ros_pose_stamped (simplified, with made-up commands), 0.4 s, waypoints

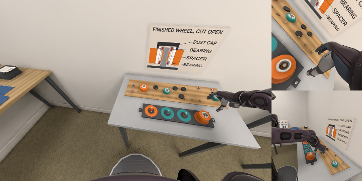R 408 -432 935, 0 1 -100, 100 5 0, 65, tips 13 0 105, 20 78 105, 5 78 106, -8 34 55, -18 33 48. Base. Camera 128 -3 1360, 66 1 -75, 1 -100 0
pose: {position: {x: 0.4076, y: -0.4323, z: 0.9351}, orientation: {x: -0.691, y: -0.723, z: 0.000, w: 0.003}}
gripper: {position: 0.0654}
thumb: {thumb_x: 0.0130, thumb_y: 0.0004, thumb_z: 0.1047}
index: {index_x: 0.0200, index_y: 0.0784, index_z: 0.1053}
middle: {middle_x: 0.0050, middle_y: 0.0784, middle_z: 0.1055}
ring: {ring_x: -0.0085, ring_y: 0.0341, ring_z: 0.0552}
little: {little_x: -0.0183, little_y: 0.0330, little_z: 0.0484}
base: {forward: 0.0000, left: 0.0000, turn_left: 0.000}

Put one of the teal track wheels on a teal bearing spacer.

pose: {position: {x: 0.4948, y: -0.5294, z: 0.9191}, orientation: {x: -0.765, y: -0.644, z: 0.002, w: 0.001}}
gripper: {position: 0.0657}
thumb: {thumb_x: 0.0131, thumb_y: 0.0007, thumb_z: 0.1047}
index: {index_x: 0.0200, index_y: 0.0787, index_z: 0.1052}
middle: {middle_x: 0.0050, middle_y: 0.0787, middle_z: 0.1055}
ring: {ring_x: -0.0085, ring_y: 0.0341, ring_z: 0.0544}
little: {little_x: -0.0174, little_y: 0.0329, little_z: 0.0497}
base: {forward: -0.0001, left: -0.0001, turn_left: 0.000}
